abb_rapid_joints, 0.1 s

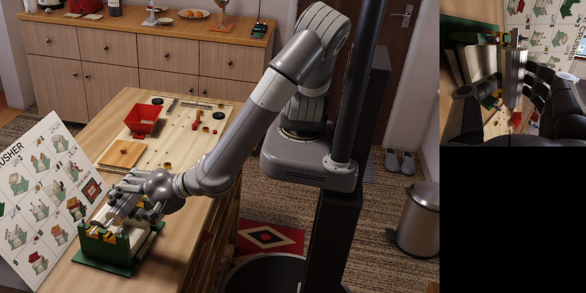R joints -98 36 -34 116 -80 45 123, 456 437 146, 83 -6 -55, 55 -4 84, 39, tips 0 -32 175, 30 31 178, 0 31 178, -30 31 178. Torso joints 798. Base. Camera 37 1229 877, 19 -82 -53, -97 -25 4
MoveAbsJ [-98.1,36.5,-33.5,115.6,-80.0,44.9,122.9], vmax, fine, tool0;
g_MoveTo 39.5;
Set_thumb [0.0,-32.0,175.4];
Set_index [30.3,30.7,178.0];
Set_middle [0.0,30.8,177.9];
Set_ring [-30.3,31.0,177.6];
Set_torso [797.8];
Set_base [0.0,0.0,0.0];

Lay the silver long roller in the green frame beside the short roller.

MoveAbsJ [-97.8,38.7,-33.2,115.6,-80.9,43.7,126.1], vmax, fine, tool0;
g_MoveTo 24.8;
Set_thumb [0.0,-9.4,167.8];
Set_index [30.3,18.0,174.9];
Set_middle [0.0,18.0,174.8];
Set_ring [-30.3,19.1,174.7];
Set_base [0.2,0.0,0.0];
